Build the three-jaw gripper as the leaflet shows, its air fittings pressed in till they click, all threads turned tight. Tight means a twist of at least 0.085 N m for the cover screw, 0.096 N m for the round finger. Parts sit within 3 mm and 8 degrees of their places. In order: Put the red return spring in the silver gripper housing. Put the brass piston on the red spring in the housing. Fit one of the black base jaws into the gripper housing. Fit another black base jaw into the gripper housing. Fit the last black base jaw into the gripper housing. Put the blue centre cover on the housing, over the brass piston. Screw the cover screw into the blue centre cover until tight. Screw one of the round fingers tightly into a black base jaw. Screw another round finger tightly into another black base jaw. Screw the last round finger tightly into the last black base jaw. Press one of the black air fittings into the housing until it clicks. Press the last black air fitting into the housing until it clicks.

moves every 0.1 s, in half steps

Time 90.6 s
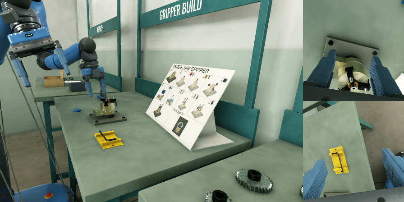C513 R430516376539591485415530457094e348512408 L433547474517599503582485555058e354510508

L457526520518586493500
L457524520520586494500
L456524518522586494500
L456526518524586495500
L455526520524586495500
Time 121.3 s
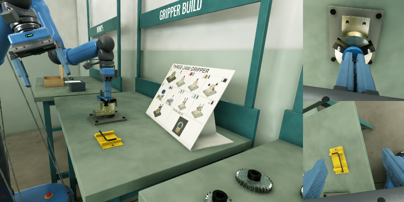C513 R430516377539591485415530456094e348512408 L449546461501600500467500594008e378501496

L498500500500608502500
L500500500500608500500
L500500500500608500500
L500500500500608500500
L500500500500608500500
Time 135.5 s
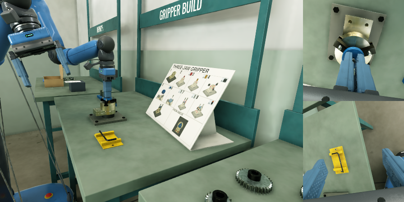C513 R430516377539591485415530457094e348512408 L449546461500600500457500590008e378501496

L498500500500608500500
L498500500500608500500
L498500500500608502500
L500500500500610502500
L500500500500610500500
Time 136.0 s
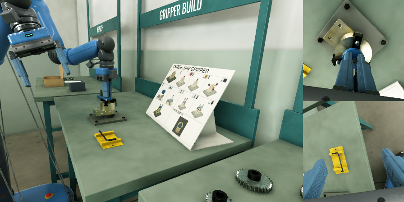C513 R430516377539591485415530456094e348512408 L449546461500600500555500584009e378500496

L500500500500608500500
L500500500500608500500
L500500498500608500500
L500498500500608500500
L498498500500608500500
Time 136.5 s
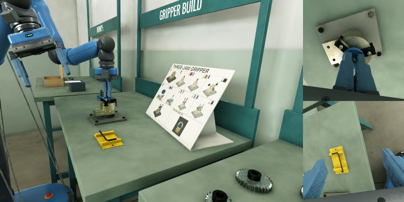C513 R430516376539591485415530457094e348512408 L449546461500600500600500497009e378500496

L498500500500608500500
L498500500500608500500
L500500500500608500500
L500500500500608500500
L500498500500610500500
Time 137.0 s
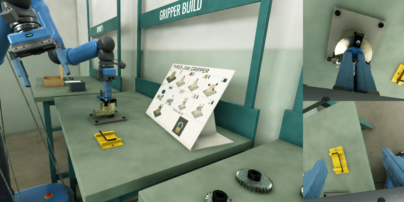C513 R430516376539591485415530457094e348512408 L449546461500600500549500413009e378500496

L500498500500610500500
L500498500500600500510
L500500500500564500509
L500500500500526500500
hold
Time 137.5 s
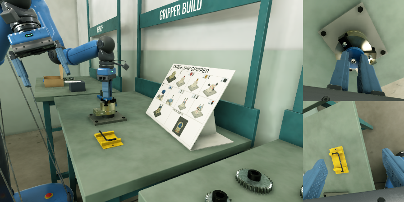C513 R430516377539591485415530457094e348512408 L449546461500600500480500402019e378500496

hold
L500498500500500500500
hold
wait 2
L495482513500486500500
L490470531500470500514
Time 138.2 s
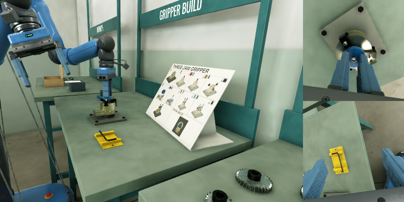C513 R430516376539591485415530457094e348512408 L449544462500600500484500401017e378501496

L482482558500444500500
L476502579500420500500
L472512590500408500500
L471514592500406500500
L474514591500406500500
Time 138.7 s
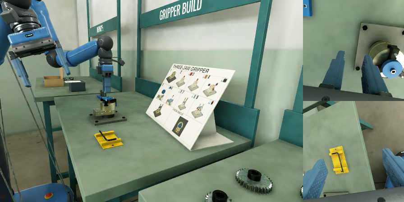C513 R430516377539591485415530456094e348512408 L443544483501600500554499416031e369506506

L474514589500408502500
L474514589502408502500
L474512589502406500500
L472512590502406500500
L472514590500406500500
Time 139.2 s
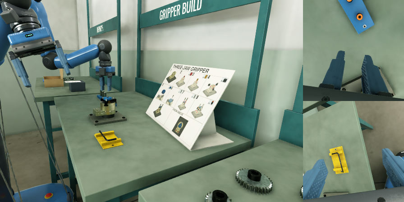C513 R430516376539591485415530457094e348512408 L435548507500600500599500490031e358510514

L474514591500406500500
L474512591502408500500
L474512591502408500500
L472514590500406500500
L472512588500408500500
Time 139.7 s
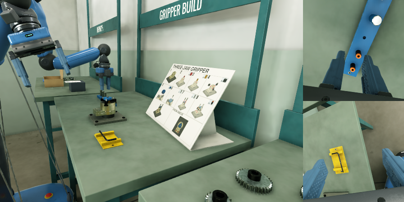C513 R430516376539591485415530457094e348512408 L428551533501600499570500571031e351511518

L475514583502414502500
L481520564502434502500
L488526540502458500500
L494518517502480500500
hold
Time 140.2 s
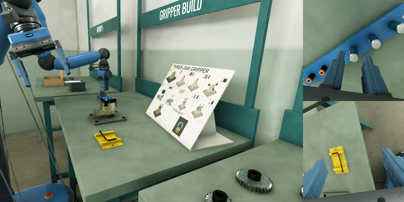C513 R430516377539591485415530456094e348512408 L423557547500600500524500597031e349511520

L502498500
hold
L500502500
L500516500
L500528500
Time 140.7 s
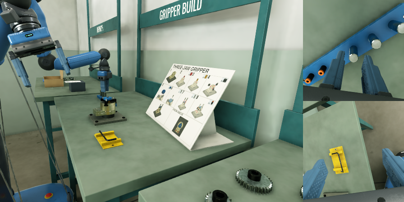C513 R430516377539591485415530457094e348512408 L423558547500600500524500597031e349511520

L500534500
L500532500
L500520500
hold
hold
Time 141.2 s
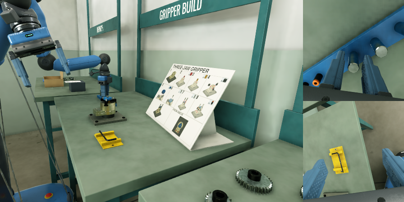C513 R430516377539591485415530457094e348512408 L423565547500600500524500597031e349511519

L500498500500500498469
hold
hold
hold
hold
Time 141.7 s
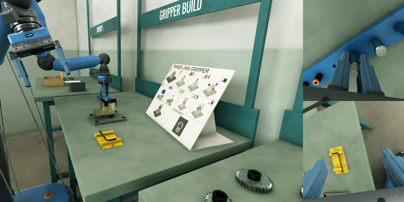C513 R430516377539591485415530457094e348512408 L423564547500600500524500597016e348511519

hold
hold
hold
L501468494500494500500
L506442483500482500500
L520448451500454500500
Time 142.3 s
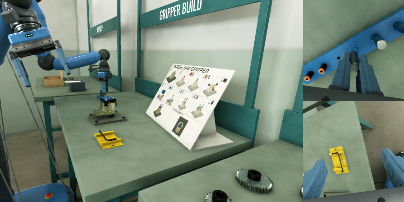C513 R430516377539591485415530456094e348512408 L424557544501600501513499599016e349511519

L530466420500428502500
L537474408498414500500
L538478404498410500500
L538480404498410500500
L535480405498410500500
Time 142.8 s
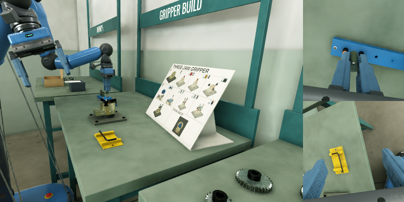C513 R430516376539591485415530457094e348512408 L434550519500600501437500577016e356510517

L536478403498408500500
L539478400500406500500
L539478400500406500500
L539478400498406498500
L539478400498404498500
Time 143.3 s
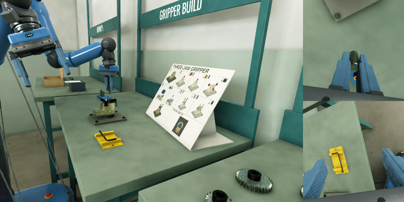C513 R430516376539591485415530457094e348512408 L445544491500600501400500499016e368507510

L539478400498404500500
L538478402498406500500
L538478404500408500500
L530488420500424500500
L519502445498446498500
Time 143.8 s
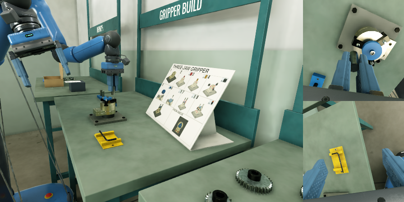C513 R430516376539591485415530457094e348512408 L454540467500600501431500428016e382499498

L510506471498470498500
L504502493
L500500500500498500500
hold
hold
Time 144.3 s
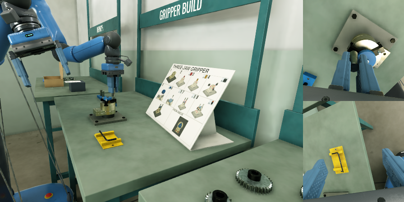C513 R430516377539591485415530456094e348512408 L455541465500600500437500422016e383498496

L500502500
L500504500
L500506502
L500508502
L500508502
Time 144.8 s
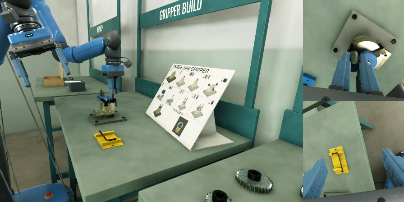C513 R430516377539591485415530457094e348512408 L455543465500600500437500422016e383498496

L500508500
L500506500
hold
hold
L500506500500546500500
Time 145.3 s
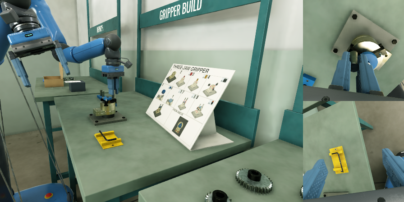C513 R430516377539591485415530457094e348512408 L455543465500600500434500425016e383498496

L500506500500590500500
L500506500500606500500
L500508500500608500500
L500508500500610500500
L498508500500610500500
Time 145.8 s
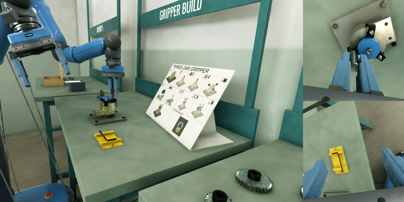C513 R430516377539591485415530457094e348512408 L455543465500600500401500515016e383498496

L498508500500610500500
L498508500500610500500
L500508500500610502500
L498508500500610502500
L498508500500608500500
